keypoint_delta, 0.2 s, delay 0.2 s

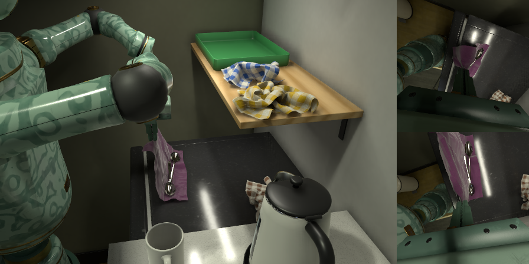R -135 462 816, -2 98 21, 99 0 10, 2. L -169 462 980, 1 100 0, 97 -1 25, 2. Base. Camera 679, -1 48 87, 100 1 0

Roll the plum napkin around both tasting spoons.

R507479501504500501495500500 L505479502505499500496499498 B500500500
